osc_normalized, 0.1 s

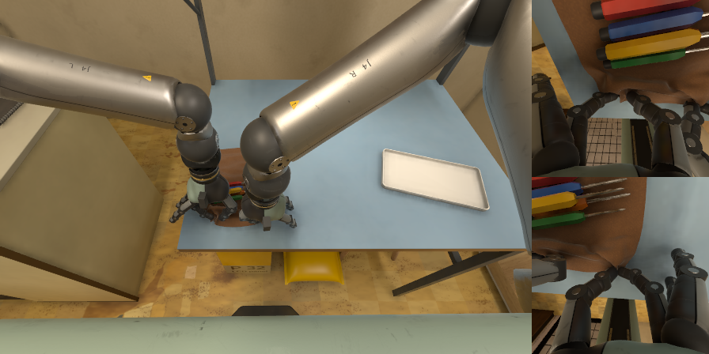R 382 8 27, 13 5 -99, 12 -99 -3, 0, tips 0 -13 145, 23 78 145, 0 3 146, -23 77 146. L 396 126 17, -17 2 -98, -6 -100 -1, 11, tips 0 18 143, 23 -98 134, 0 -11 144, -23 -99 132. Base. Camera 127 0 575, 57 -1 -82, -1 -100 0

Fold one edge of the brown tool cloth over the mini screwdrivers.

[0.000, 0.000, 0.000, 0.000, 0.000, 0.000, 1.00, 0.000, 0.000, 0.000, 0.000, 0.000, 0.000, 0.000, 0.000, 0.000, 0.000, 0.000, 0.000, 0.000, 0.000, 0.000, 0.000, 0.000, 0.000, 0.86, 0.000, 0.000, 0.000, 0.000, 0.000, 0.000, 0.000, -0.012, 0.007, 0.000, 0.015, 0.012, 0.000, 0.000, 0.000]
